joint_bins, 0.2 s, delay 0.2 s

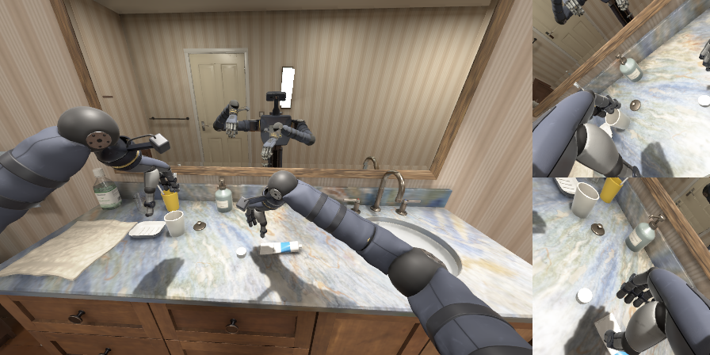R joints 78 11 -63 83 57 -80 27, 603 57 1041, 0 -1 -100, 80 60 -1, 49, tips 15 16 125, 21 80 125, 4 80 125, -12 81 122, -27 83 109. L joints 93 59 -57 106 74 -98 41, 534 296 1187, 0 0 -100, -100 0 0, 96, tips 15 12 123, 21 -106 124, 4 -106 125, -13 -107 122, -28 -104 102. Torso joints 686. Camera 142 5 1431, 91 5 -41, 5 -100 0

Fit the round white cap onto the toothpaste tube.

122 118 124 114 129 140 110 138 128 128 128 128 128 128 128 128 128 128 128 128 128 128 128 128 128 128 128 128 128 128 255 128 128 128 128 128 128 128 128 128 128 128 128 128 128 128 128
